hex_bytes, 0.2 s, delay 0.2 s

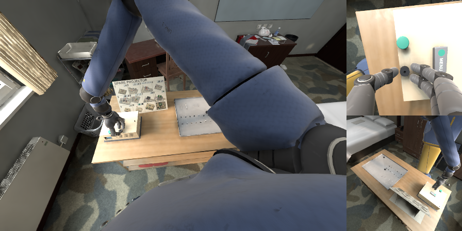R -381 719 412, 0 100 0, 5 0 100, 28, tips 0 -26 177, 15 25 178, -15 25 178. Base. Head -26 53. Camera 1645, 0 80 60, 100 0 0

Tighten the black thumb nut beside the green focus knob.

8027FB84B8007FE798D00800800800800800800800800800800800800800800
